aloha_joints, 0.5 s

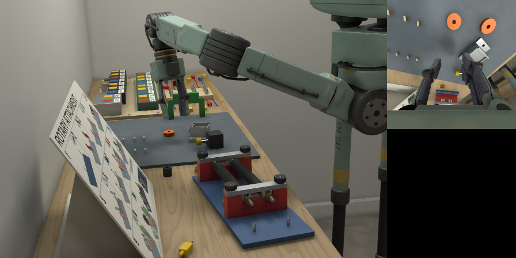R joints 30 115 91 78 64 107 -6, 415 -488 99, 5 23 -97, -97 24 0, 46. Torso joints 592. Base. Camera 1323 672 483, -62 -73 -29, -76 65 -5
[0.531, 2.001, 1.591, 1.369, 1.116, 1.874, -0.103, 0.38, 0.592, 0.000, 0.000, 0.000]

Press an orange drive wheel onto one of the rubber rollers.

[0.759, 1.937, 1.713, 1.109, 1.170, 1.869, -0.033, 0.38, 0.592, 0.000, 0.000, 0.000]
